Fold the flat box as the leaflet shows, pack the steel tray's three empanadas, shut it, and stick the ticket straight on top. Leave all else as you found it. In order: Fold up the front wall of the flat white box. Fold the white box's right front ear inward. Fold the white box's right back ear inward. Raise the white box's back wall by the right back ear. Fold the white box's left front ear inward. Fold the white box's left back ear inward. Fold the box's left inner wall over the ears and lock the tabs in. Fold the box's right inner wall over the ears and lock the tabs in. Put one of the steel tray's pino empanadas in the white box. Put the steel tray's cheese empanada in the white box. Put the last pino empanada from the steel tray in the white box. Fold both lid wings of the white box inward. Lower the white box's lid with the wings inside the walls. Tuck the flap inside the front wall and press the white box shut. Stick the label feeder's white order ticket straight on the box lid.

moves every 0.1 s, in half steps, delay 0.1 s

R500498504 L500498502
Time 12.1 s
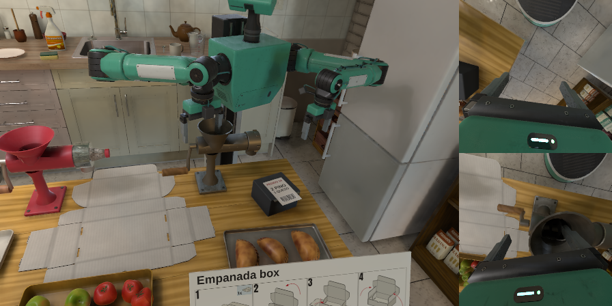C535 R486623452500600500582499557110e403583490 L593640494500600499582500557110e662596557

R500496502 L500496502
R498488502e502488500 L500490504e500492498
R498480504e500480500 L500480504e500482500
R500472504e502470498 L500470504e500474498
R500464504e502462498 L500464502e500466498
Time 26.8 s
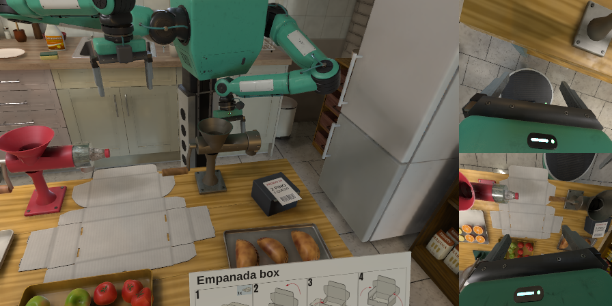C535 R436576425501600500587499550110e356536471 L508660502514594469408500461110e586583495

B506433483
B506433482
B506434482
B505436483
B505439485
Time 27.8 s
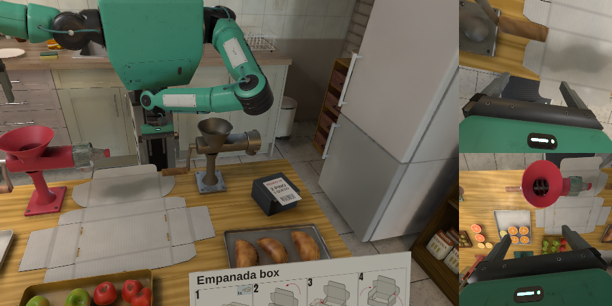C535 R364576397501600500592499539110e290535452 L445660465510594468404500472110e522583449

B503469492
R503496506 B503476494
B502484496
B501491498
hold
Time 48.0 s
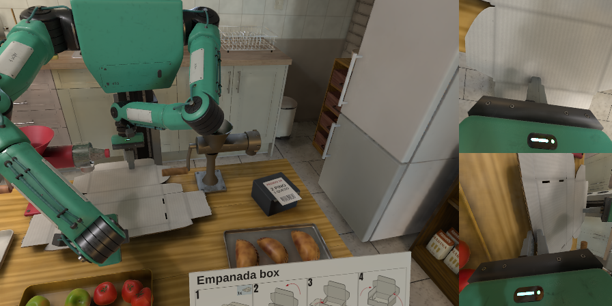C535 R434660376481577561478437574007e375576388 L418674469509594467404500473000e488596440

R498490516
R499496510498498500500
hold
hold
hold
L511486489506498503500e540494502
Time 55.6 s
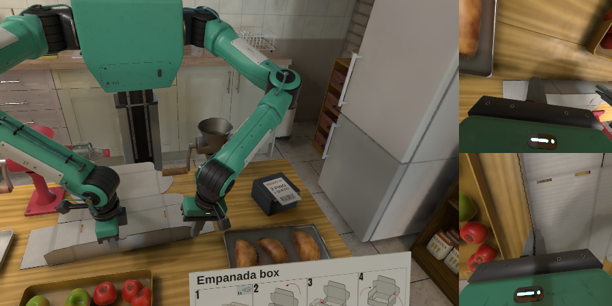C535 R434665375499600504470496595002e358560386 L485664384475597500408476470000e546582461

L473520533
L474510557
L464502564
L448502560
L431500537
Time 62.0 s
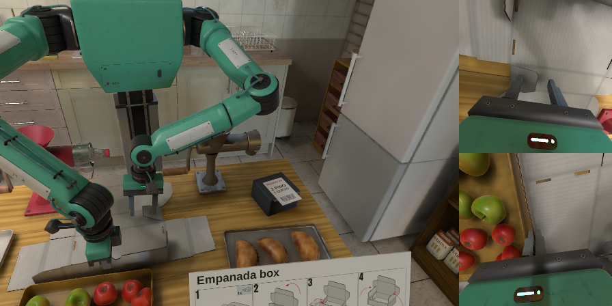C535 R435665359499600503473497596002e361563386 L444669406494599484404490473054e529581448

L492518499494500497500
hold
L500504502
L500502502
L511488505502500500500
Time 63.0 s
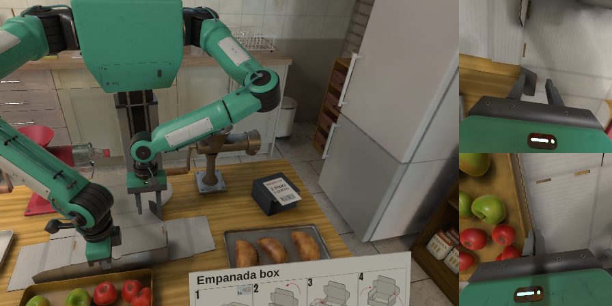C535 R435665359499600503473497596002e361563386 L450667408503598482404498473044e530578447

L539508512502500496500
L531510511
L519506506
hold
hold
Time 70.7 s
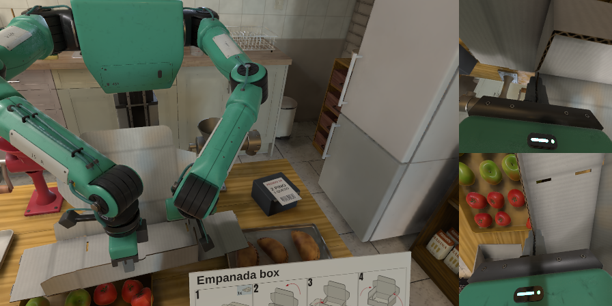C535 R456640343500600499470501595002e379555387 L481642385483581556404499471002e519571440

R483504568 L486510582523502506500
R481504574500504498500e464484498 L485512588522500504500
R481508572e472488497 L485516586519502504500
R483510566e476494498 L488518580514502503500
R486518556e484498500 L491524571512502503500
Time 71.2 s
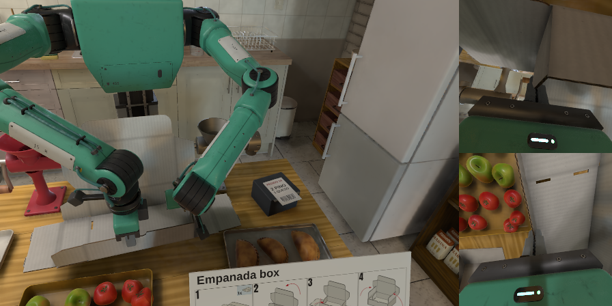C535 R452642361498600504470495595003e371552386 L477644402479571567404499471002e528576446

R489526547 L492532563
R492532541 L496538557
R494538539 L495544555
R495540531 L497546547506504499500
R496538522 L500544538
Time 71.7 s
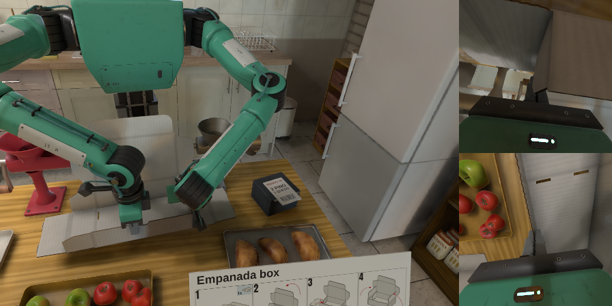C535 R450650375498600505471495595003e369554386 L475653416478569569404499471002e535581451

R497536514 L499540530506502501500
R499532508e512514501 L501536526
R499530506 L502534522
R498526502 L502534520
R498526500 L502532516
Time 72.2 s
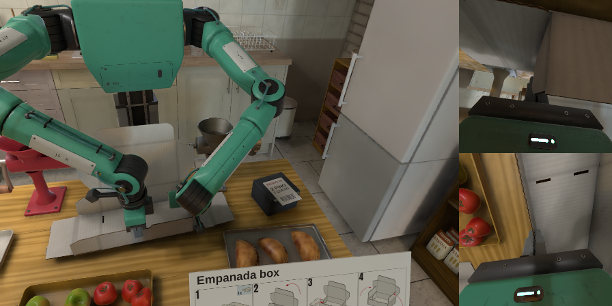C535 R450660380498600505470495595003e371559386 L474662421478568570404499471002e534587453

R500522498 L501528514
R500514496 L501518514
hold
hold
hold
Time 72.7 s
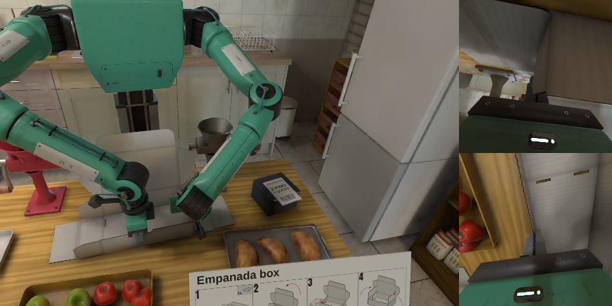C535 R450665381498600505470495595003e372562386 L475667421478568570404499471002e533589453

R496498502496504498506 L498510520500502498506
R495498509 L497516526496502498500
R493498515496502498500 L495524529496502498500
R496498519 L497536528498502496500
R496500522 L497546526496502496500
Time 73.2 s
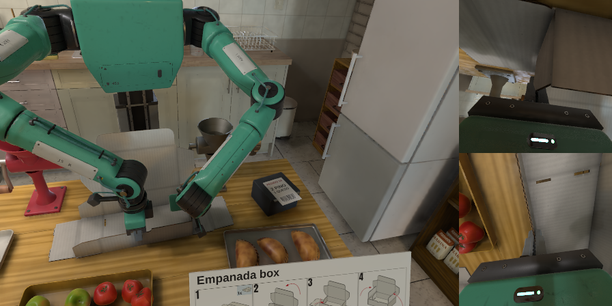C535 R449665382499600503472497596003e371562386 L474667421479570568404499471002e535588454

R498502524 L497556526494500497500
R500504522 L497562526492500497506
R502508520 L497562528489500495500
L495552529
hold
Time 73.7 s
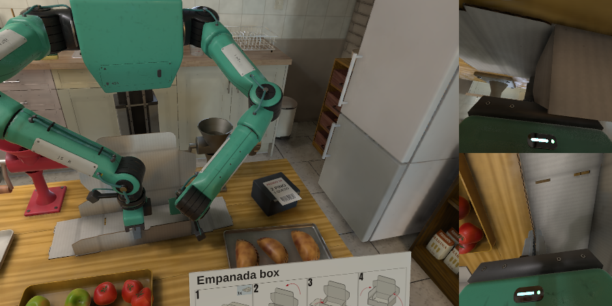C535 R448665383500600500472500596003e370561386 L475671421480573566404500472003e534590454

hold
hold
hold
hold
R503510512506498501490 L495530529496498498490
R503510506 L495520527489500495500
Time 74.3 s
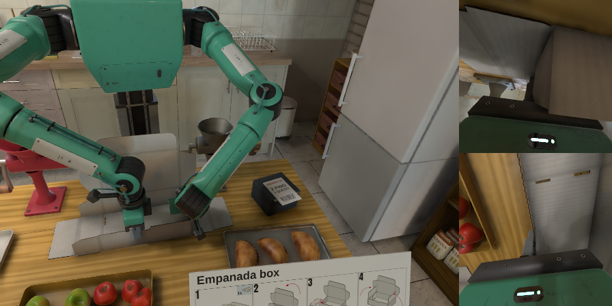C535 R448665383500600500472500596003e370561386 L475672421481574565404500472003e534590454

R504510502 L494512523483500494500
R502510500e510506501 L496504519481500494500
R502510502e510504501 L495498515483500496500
Re508510501 L497494510487500495512
hold
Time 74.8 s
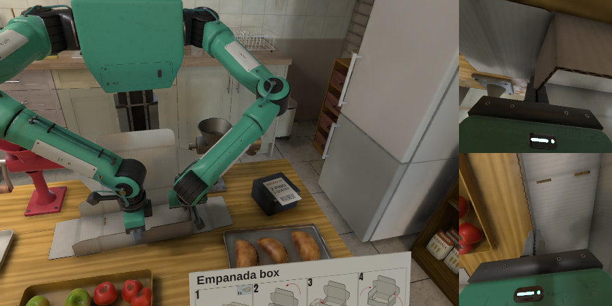C535 R448665382499600503471496596002e370561386 L474671422484583553404500471002e539586456

hold
hold
L502500500500500500500
L500496504496500498500
L499494508492500497500
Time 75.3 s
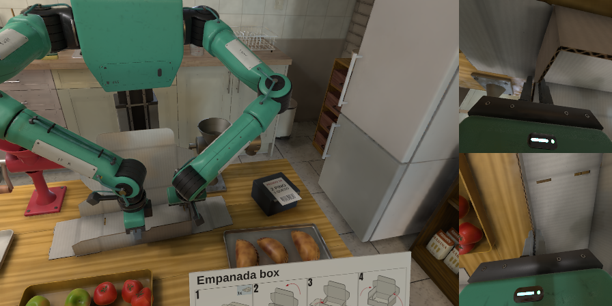C535 R448665382499600503471496596002e370561386 L474670422485585551404500471014e540584457

L497494510490500497500
L497494508492500499500
L498496504
hold
hold
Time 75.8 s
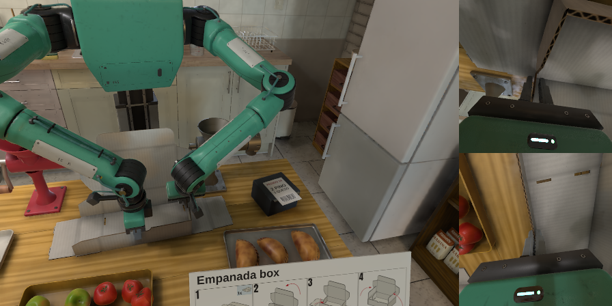C535 R448665382499600503471496596002e370561386 L473669424486588545404500471014e543582458

hold
L500500502
hold
hold
L502500500
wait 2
L498500502500500498486
R500510502498498500500 L496500500500498498500
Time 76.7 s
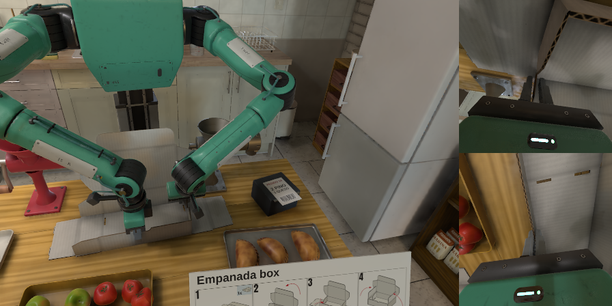C535 R448665382499600504471496596002e370561386 L474669424486588545404500471014e543582458

hold
hold
hold
hold
L498500498506498503500
L498502498515498505500
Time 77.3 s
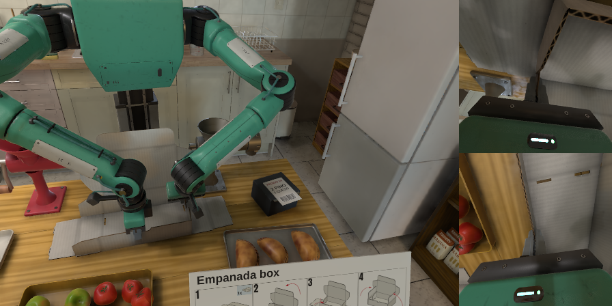C535 R448665382499600503471496596002e370561386 L473669424486588546404500471002e542582458

L500506496525500508500
L500506496531500509500
L500508496527498507500
L500510496521498506500
L498516498
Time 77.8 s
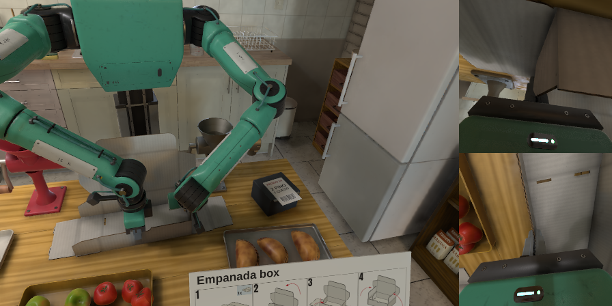C535 R448665382499600503471496596002e370561386 L474671423481575564404500471002e536588455

L498526498502498500500
L498534500498498498500
L498544500498498498500
R500510502500498500500
L500544500
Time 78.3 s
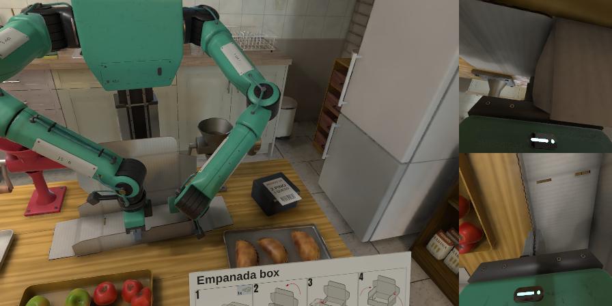C535 R448665382499600503471497596002e371562386 L474671423480570568404500471002e532591454

hold
hold
R502502496500500500500
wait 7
R500502496500500500516 L500538504
R498502496500500500519 L501532506
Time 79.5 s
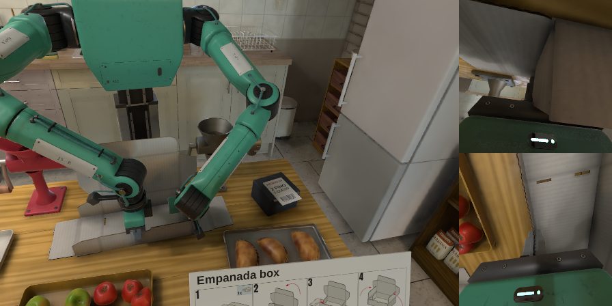C535 R448665382499600503471497596002e371562386 L474671423480571568404500472002e532591453

R479504492500498500500
R455506490
R428504481 L500530504
R413502473502500500500e424492502
R404502469504500502500e424488504
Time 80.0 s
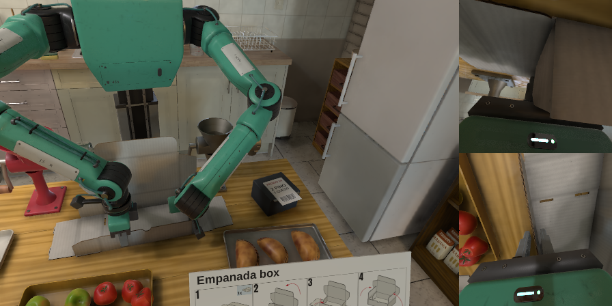C535 R437666379499600503470497595021e363562386 L474671423480571567404500471002e533591454

R405502471504498502503e424490508
R413502477504498502500e431492509
R422500484e437496512 Le494512505
R442502508502500502500e441510514
R465498532e451516513
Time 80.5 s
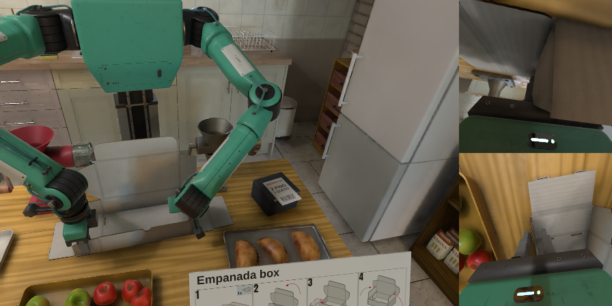C535 R414666373498600506470494595024e343559388 L474671423480571567404500471002e533591454

R488504560502494500500
R507502570502488500500
R529500565504480502500
R546500554504474502500
R558500532506468499500
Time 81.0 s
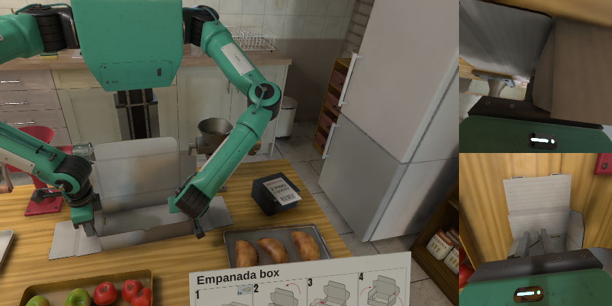C535 R415666388497600508460492591024e337562389 L474671423480571567404500471002e533591454

R563500512506466497500e559506488
R561500492506466497500e559506490
R554500478506468497500e552508493
R538502478506474497500
R522502482504482498500
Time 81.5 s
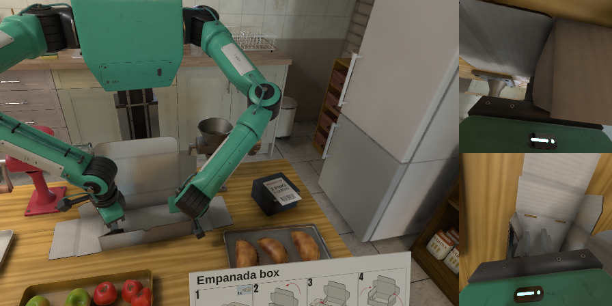C535 R429666389496599511435489575024e352563387 L474671423480571567404500471002e533591454

hold
R504500496
hold
R500500498500498500494
R488500505500492500500
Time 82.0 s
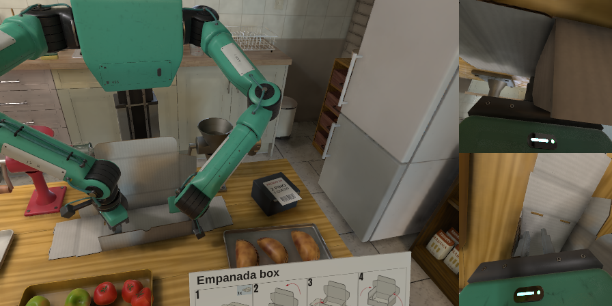C535 R431666387497599512430489571022e354565386 L474671423480571567404500471002e533591454

R471500513502484498492
R455500513504474498500
R444500504506466497497
R443502492508464497500e455496509
R448502483508464495495e459494508
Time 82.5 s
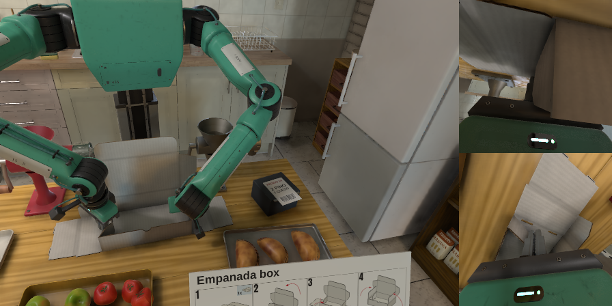C535 R421666389496599514416489554003e346564387 L474671423480571567404500471002e533591454

R458500482509466491500
R465498491511468485500
R472496499512470481500
R475498509514472478500
R477496510514474478500
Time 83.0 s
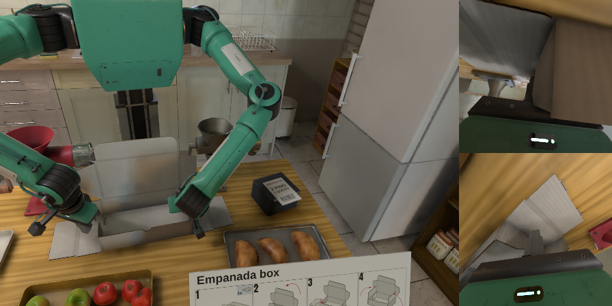C535 R411666387503597522403497526000e333564391 L474671423480571567404500471002e533591454

R477496510514474478500
R477496512514474478500
R475496513514474477500
R475496511514474477500
R475496511514474478500
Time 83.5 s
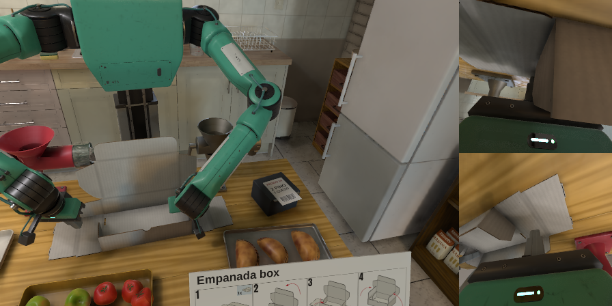C535 R404665390516592536401516503000e321568396 L474671423480571567404500471002e533591454

R477494512514474478500e475510515
R475494513514474477500e481510512
R475494513514472477500
R475494513514474478500
R475494515514476480500
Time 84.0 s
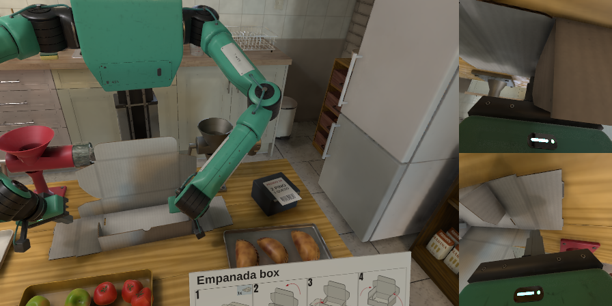C535 R397663393523583552409537482000e313571400 L474671423480571567404500471002e533591454

R478496520512480483500
R480498540513486485500
R482502564513490487500
R489506569509494491500e476508519
R502508562507498493500e489506509
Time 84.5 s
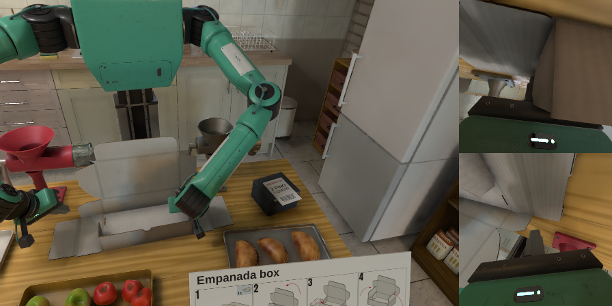C535 R391663404526573564419552474000e308575405 L474671423480571567404500471002e533591454

R525514546506500495500e508512497
R541520528e525520487
R540518498e534516480
R531508471
R535502452498498504500
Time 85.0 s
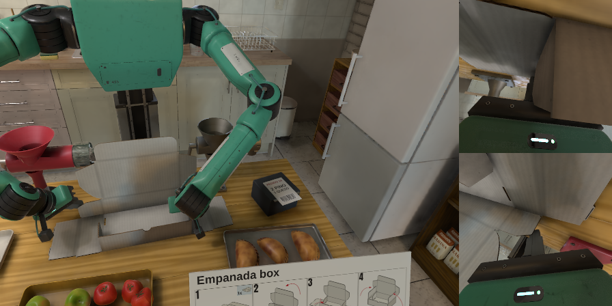C535 R398667410528570566420555475000e310578404 L474671423480571567404500471002e533591454

R547502445499498506500
R555502452495500513500
R553502467492502519500e563492468
R546500479486502523500e557480470
R539500488480504524500e550478475
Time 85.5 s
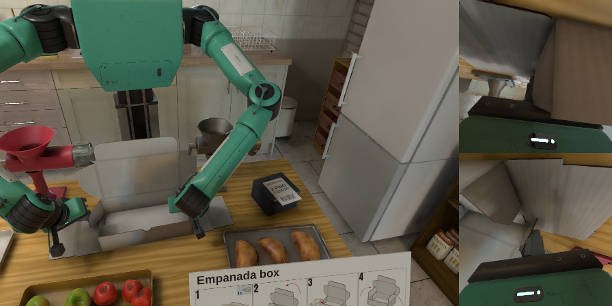C535 R409667399520575563415545473000e324579397 L474671423480571567404500471002e533591454

R540500498482504520500e544480479
R543498508487504513500e546486481
R553498525490504505500
R557500543492504497500
R543500548493502495500
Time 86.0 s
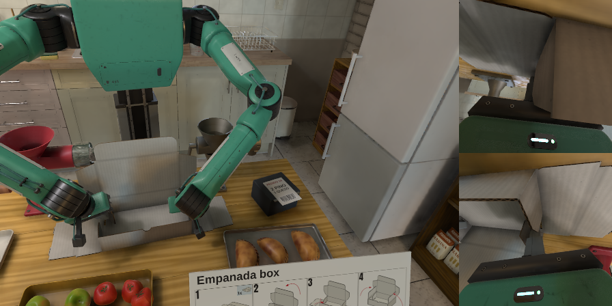C535 R421667402512584552409530472000e336574391 L474671423480571567404500471002e533591454

R525500544
R511500527
hold
hold
hold
hold
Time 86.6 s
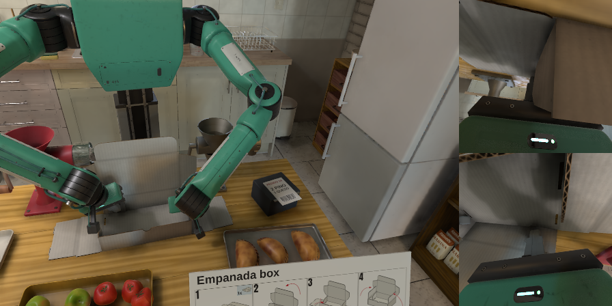C535 R426667409514586550409531472000e338575391 L474671423480571567404500471002e533591454

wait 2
R498500498500500500500e502494498
R490500479498500498500
R477502456494502499500
R454502446490504497500
R433500451490504497500e440482518
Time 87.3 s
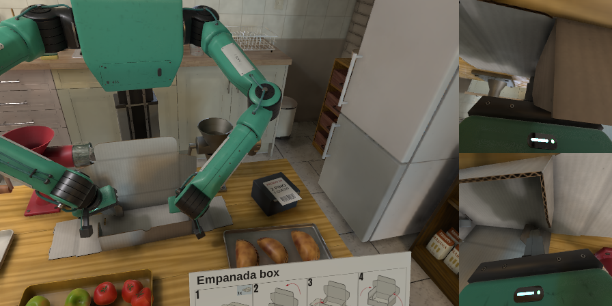C535 R422667403515587547409531472000e336574391 L474671423480571567404500471002e533591454

R419500458489504495500e426480526
R418502460489504491500e423488532
R419506450491506487500e418498540
R419506436490506483500e424498542
R418506428490506481500e430498543
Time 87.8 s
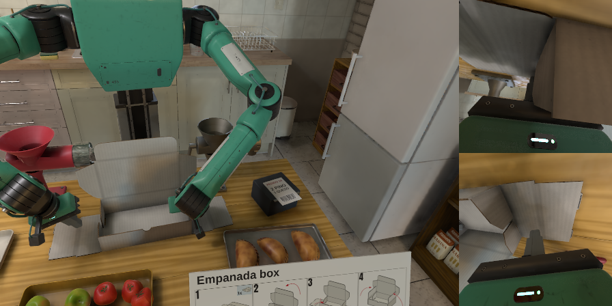C535 R401667391525589537411536473000e316571399 L474671423480571567404500471002e533591454

R423504431490506483500e442502540
R438502446491506487500e459502530
R458502462493504491500
R480500478
hold
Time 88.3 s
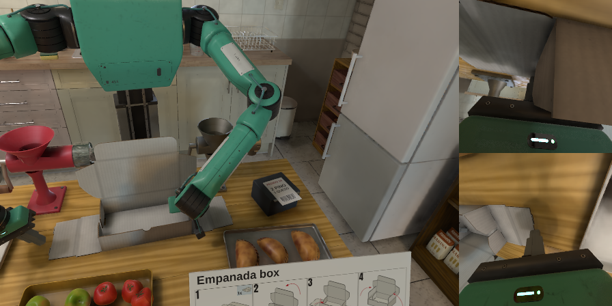C535 R384668376538588529415546473000e302570408 L474671423480571567404500471002e533591454

hold
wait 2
R502502500
R504502500
R504502500
hold
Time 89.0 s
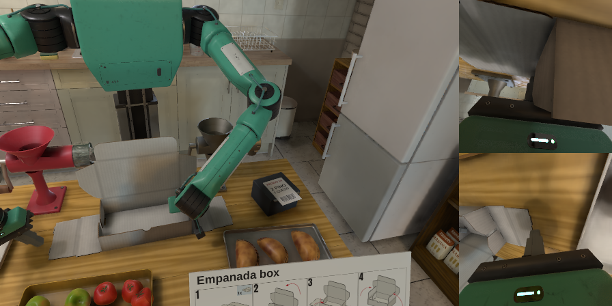C535 R384668376538588529415546473000e302571409 L474671423480571567404500471002e533591454

hold
hold
R506510499500500498500 L501530506496498504500
R508518499500500496500 L503530506493498511500
R506514499 L501530506493498515500
R506504499 L501530506493498513500
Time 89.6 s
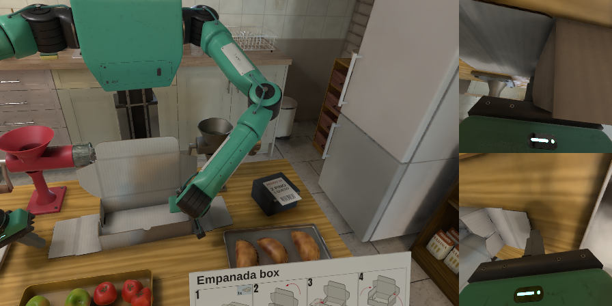C535 R385670376539587529416547473000e302572408 L474671423478571567404497471002e534591455

R517498504 L501530506495498509500
R527496507
R525484506502500498500 L498532504498498500500
R517472504504500496510 L498532504498498496500
R512466503503500492506 L498532504499498494500
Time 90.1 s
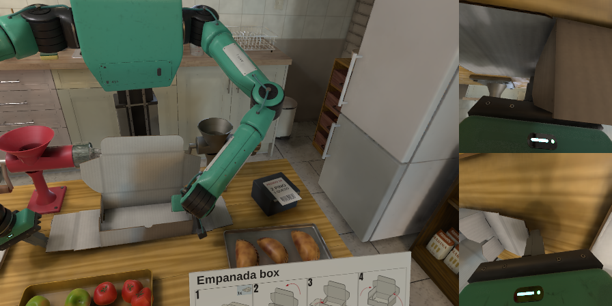C535 R388670377540587529416547473000e304572407 L474671423474571566405491471002e536592456

R517466504505500489518 L498532504499498492500
R519470506505500487500e492494505 L500530504499498492500
R523468510507500485539e492494505 L501530506499500490500
R534462523509498487500e502496498 L501530506499500494500
R550456535511494491520
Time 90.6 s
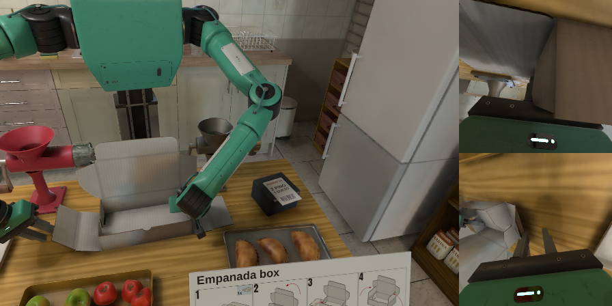C535 R392661378548581532421557476039e301571409 L474671423479571567404499471002e534591454

R563466544514490497500
R565482548516488500500
R563496546517486504500e549510467
R559502544517486506491e557512464
R555508545519484508500e565516463
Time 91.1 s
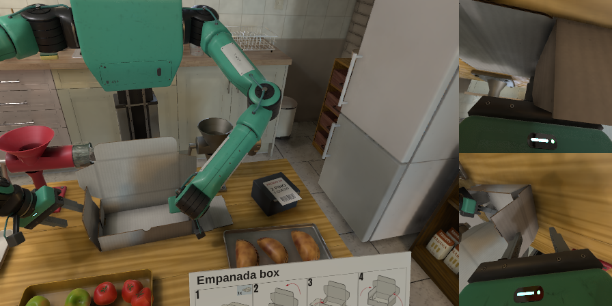C535 R407654389547575546425562477059e308572404 L474671423479571567404500471002e533591454

R549510545519484510483e565520467
R540508538515486513500e559514472
R531508533509490513500e550506477
R522508520504494516500
R513510511500496520500
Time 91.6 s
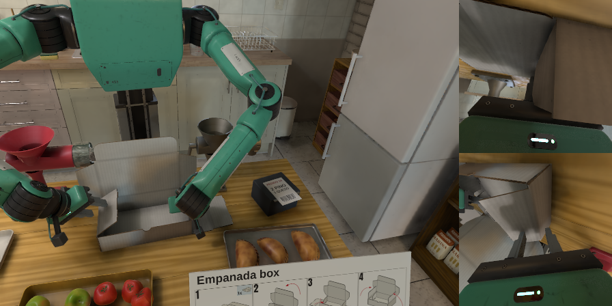C535 R418656399534571561422558476042e323575396 L474671423479571567404500471002e533591454

R508512503497496526500
R506514503493496533497
R506516501490498537500e560474476
R504518500488500537500
R502520500487500535500
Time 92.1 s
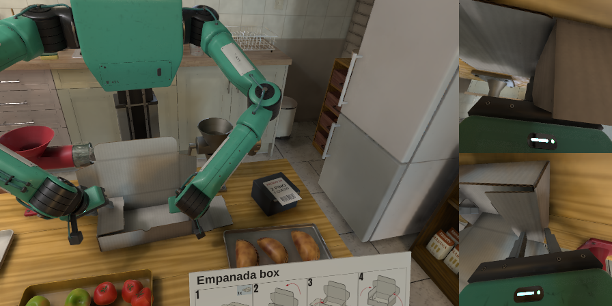C535 R420658400513579560411536472039e335571391 L474671423479571567404500471002e533591454

R502520500489500535496
R500522498489500533500
R500532498491500527503e557498490
R498542498494500517500
R494546499495500511505
